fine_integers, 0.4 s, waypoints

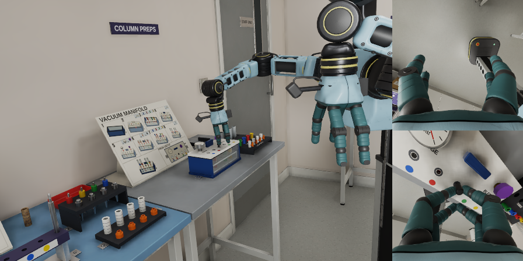R 486 -217 112, -12 -4 -99, 9 -100 3, 5, tips 18 -8 127, 19 14 131, -19 3 128, -19 -6 128. L 288 418 266, 0 0 -100, 0 -100 0, 112, tips 19 66 131, 19 -66 131, -19 -66 131, -19 66 131. Base. Camera 509 972 451, 7 -97 -23, -99 -5 -9
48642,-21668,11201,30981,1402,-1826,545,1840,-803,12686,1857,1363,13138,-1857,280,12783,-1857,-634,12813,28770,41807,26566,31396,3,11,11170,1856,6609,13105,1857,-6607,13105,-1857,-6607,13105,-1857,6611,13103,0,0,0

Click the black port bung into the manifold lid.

48735,-21635,10568,30991,1471,-2134,0,1837,1771,11122,1857,-3243,9378,-1857,-3123,9732,-1857,2952,9865,29022,41801,26540,31401,5,-27,11170,1856,6610,13104,1857,-6609,13104,-1857,-6608,13104,-1857,6613,13102,22,-13,3
